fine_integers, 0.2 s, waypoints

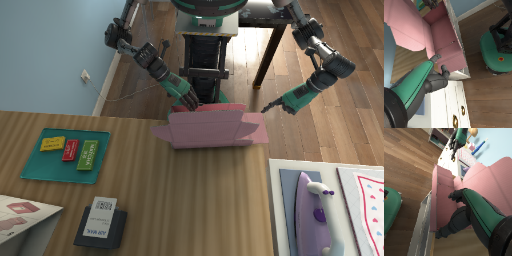R 405 -68 927, -1 0 -100, 29 96 0, 96, tips 15 -10 123, 21 104 125, 4 106 125, -13 106 121, -28 104 103. L 398 340 915, -11 23 -97, -36 90 25, 0, tips 32 -83 88, 27 -143 97, 5 -40 64, -10 -38 59, -21 -38 54. Base. Camera 861 28 1551, -47 -6 -88, -10 99 -2
40476,-6815,92668,-4648,-30944,-49,9600,1511,-1046,12335,2090,10370,12451,387,10561,12536,-1268,10589,12140,-2826,10354,10272,39807,34047,91456,5870,-30007,-3768,0,3166,-8283,8760,2659,-14317,9668,550,-4020,6368,-979,-3754,5866,-2116,-3796,5414,0,0,0

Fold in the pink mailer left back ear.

43566,-3650,91835,-4800,-30942,25,7324,1511,554,12435,2089,8870,12551,387,9361,12536,-1268,9289,12139,-2726,9554,10672,39822,34051,91422,5866,-30000,-3760,0,3165,-8288,8755,2625,-14391,9720,552,-4046,6379,-956,-3715,5895,-2038,-3774,5428,44,-40,-1
